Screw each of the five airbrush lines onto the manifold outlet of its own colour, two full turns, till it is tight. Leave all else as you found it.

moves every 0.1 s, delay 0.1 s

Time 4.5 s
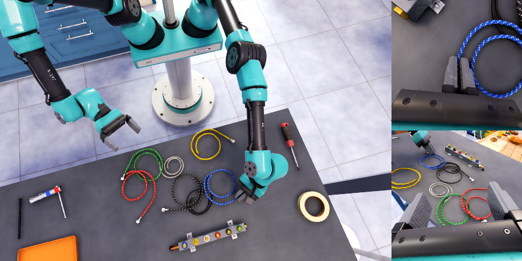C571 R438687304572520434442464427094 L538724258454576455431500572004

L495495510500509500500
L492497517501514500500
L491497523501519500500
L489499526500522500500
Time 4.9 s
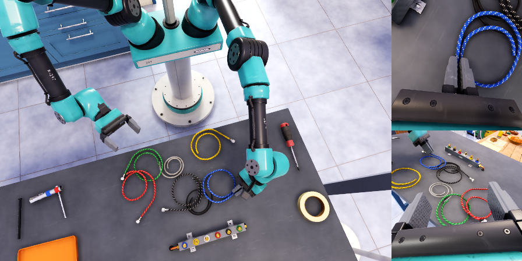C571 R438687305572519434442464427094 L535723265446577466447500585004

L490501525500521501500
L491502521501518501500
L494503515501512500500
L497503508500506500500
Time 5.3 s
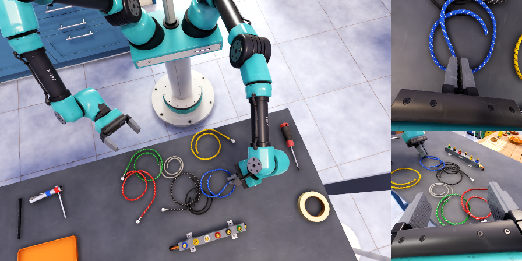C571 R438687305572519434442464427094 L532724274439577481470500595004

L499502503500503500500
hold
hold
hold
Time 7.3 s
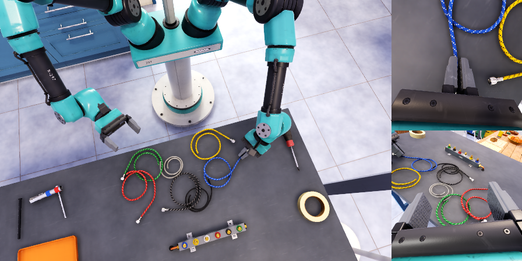C571 R438687305572519434442464427094 L546724298451577459436500577004

hold
L501501501
hold
hold
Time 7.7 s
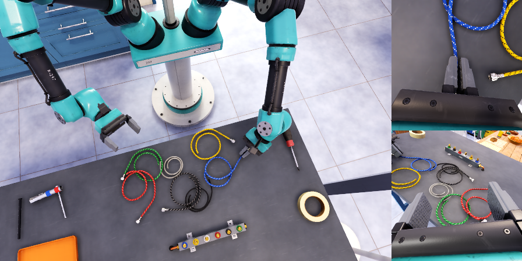C571 R438687305572520434442464427094 L546725299451577459436500577004

hold
R504502496499495501460 L500500500500500500526
R509504491498490502460 L500498500
R515507485497482504460 L500493500
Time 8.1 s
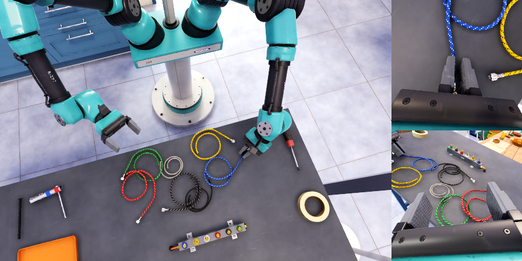C571 R441688302579520442452461422077 L546724299451577459436500577024

R519510481496476507460 L500487500
R521514477496473512460 L502478501499501498500
R522515476497472516467 L504469503498504494500
R521514476498474519500 L508463506496508488500
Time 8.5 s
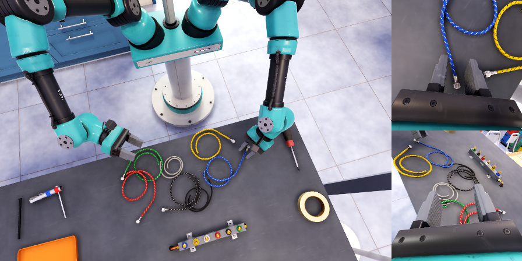C571 R448693293590532472489453413045 L547715300453578459438504578030

R520512475498476522500 L513459509494512483500
R519510473498479526500 L517454512492515478500
R518508472498483528500 L518453512491517475500
R517507471498487530500 L518451512490518474500
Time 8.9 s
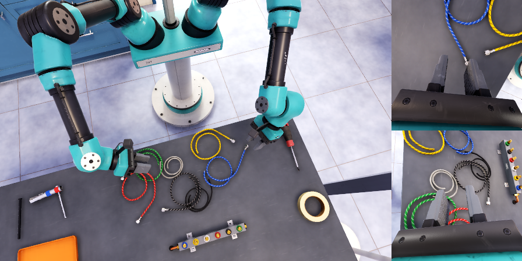C571 R456697281577564499535456417030 L554696305470585458462530587030

R516507471497490531500 L519453513491517475500
R515506471495493532500 L523458515492516475500
R514506470494496532500 L527466519494516475500
R514506470493499532500 L533479525497516475500
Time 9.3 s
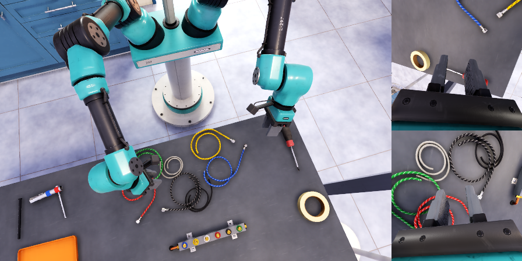C571 R462700267540592501560475424030 L564677312492587452500548588030

R513508470491502533500 L540492531499515475500
R512512472489504532500 L544501535501515476500
R510515474488505531500 L544505536503514478500
R509517475487505529500 L543506535504513480500
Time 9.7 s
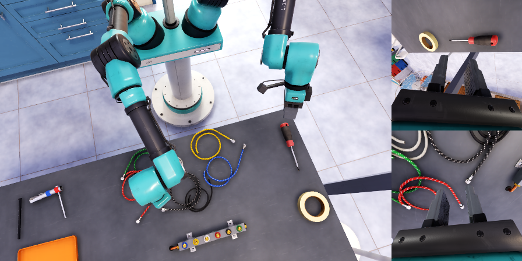C571 R468704253487598485563496422030 L585677328515587453540538583030

R509518478486505527500 L539506532504512482500
R507520483488505521500 L529504525503509486500
R506521488491503513500 L518503516501505492500
R502518494495502507500 L508501508501502496500
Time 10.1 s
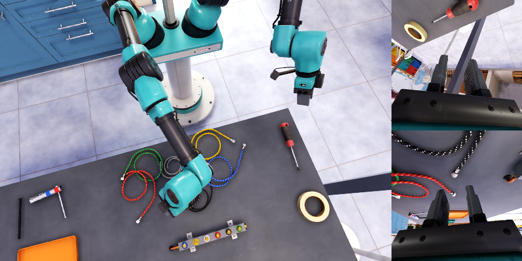C571 R471712247462588473559500419030 L596678337524585453555528579030

R500513498
R500508500 L500500500500500500500
hold
R500500500
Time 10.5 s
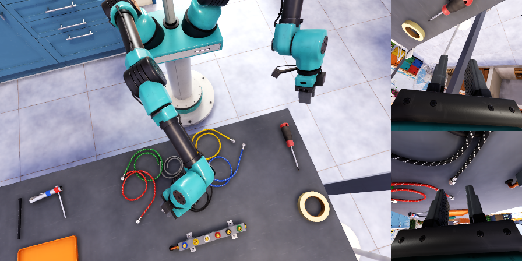C571 R471715247459587472558500418030 L596678338525585453556527578030

hold
hold
hold
R498504498499500500507
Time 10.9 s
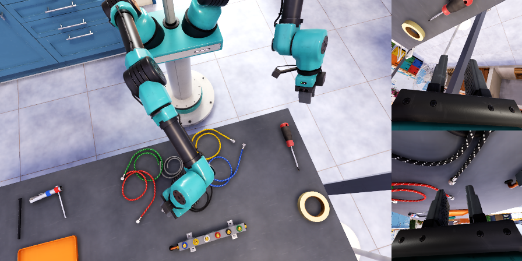C571 R471715246459587472558500418030 L596678338525585453556527578030

R495509496
R491514493500500501500
R490516492
R492517494
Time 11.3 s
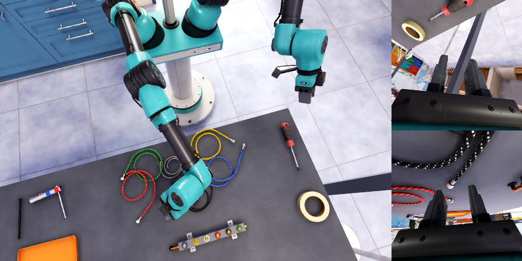C571 R467721243459586471558500418037 L596678338525585453556527578030

R495514496499500501500
R498512498
R500508499
hold
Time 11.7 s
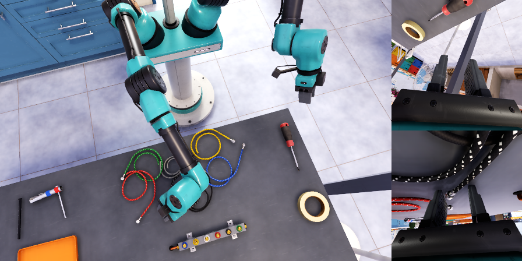C571 R466725243458586470558500418037 L596678338525585453556527578030

hold
R501502501500500500463
R503500501
R503500501
hold
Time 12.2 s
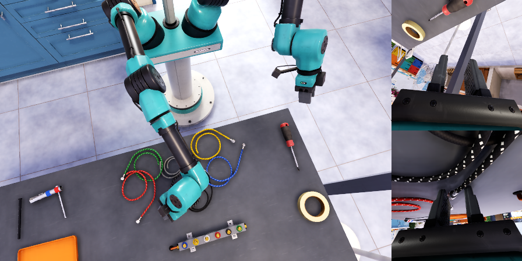C571 R467724243458586470558500418017 L596678338525585453556527578030

hold
hold
hold
R500494500
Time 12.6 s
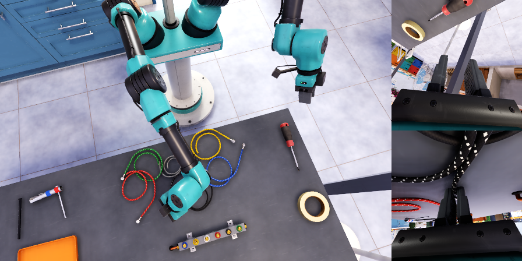C571 R467724243458586470558500418006 L596678338525585453556527578030

R500487500
R501476500501497501500
R502468502502493503500
R504461505502488506500
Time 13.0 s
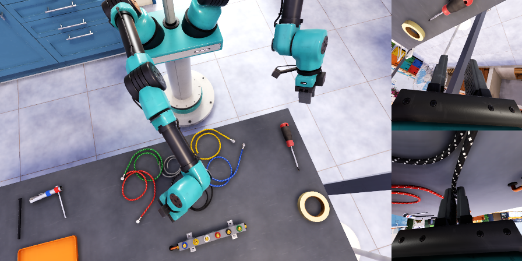C571 R468715244458585469562502422006 L596678338525585453556527578030

R507458507503482508500
R509456510503477510500
R508456511503475511500
R510454511502474511500 L500500500
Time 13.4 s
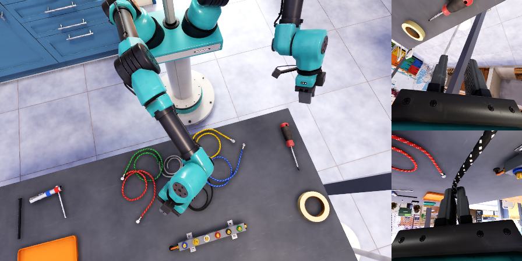C571 R471696248457580459582516446006 L596678338525585453556527578030

R511454511501474511500
R510454511500475512500
R510453511500475513500
R510452510499475513500
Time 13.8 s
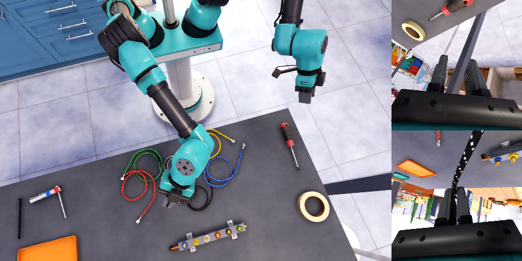C571 R476676253461573443592534481006 L596678338525585453556527578030

R510448509497475513500
R508448506496476514500
R508445505495477514500
R507443504494477515500
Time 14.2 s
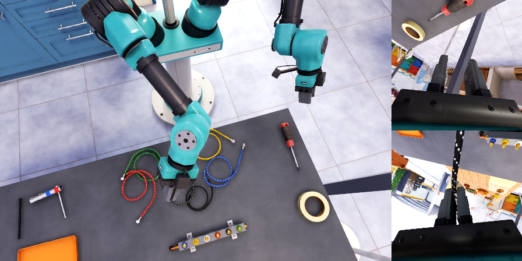C571 R480652256471562427584553511006 L596678338525585453556527578030

R506443504493478516500
R506441504492479517500
R508442504491480518500
R511450504492481519500
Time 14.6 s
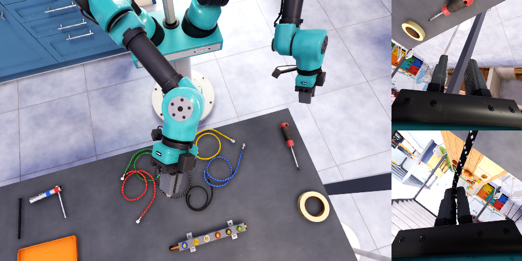C571 R483626258482546413560575528006 L596678338525585453556527578030

R515460505492481520500
R525479505494481520500
R534495506496482521500
R540508506497482522500
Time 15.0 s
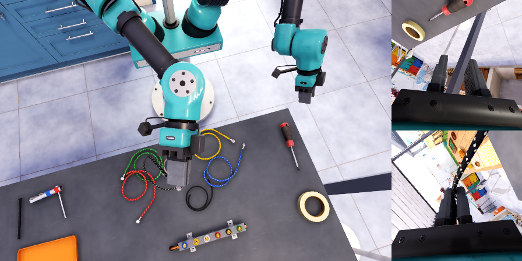C571 R496616261496534406519593533006 L596678338525585453556527578030

R539515506497483521500
R534524503498483522500
R527531501499484523500
R516537497500485524500
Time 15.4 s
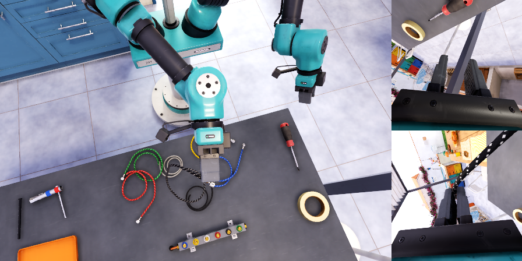C571 R508625262507532406483594531006 L596678338525585453556527578030

R509544495501485524500
R504548493501485524500
R503549494501485524500
R504550493501485524500
